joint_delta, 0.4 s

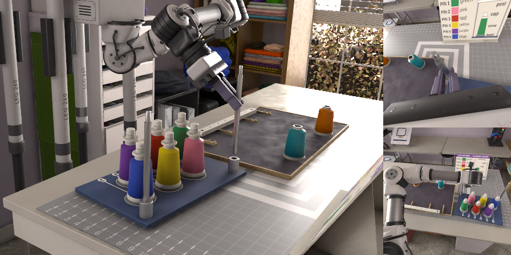R joints -26 114 84 109 110 97 79, 769 -195 175, 67 22 -71, 32 -95 1, 11. Torso joints 638. Base. Camera 1244 -1022 436, -55 77 -32, 81 59 4

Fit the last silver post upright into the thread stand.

R501496505504505497494489 B500500500
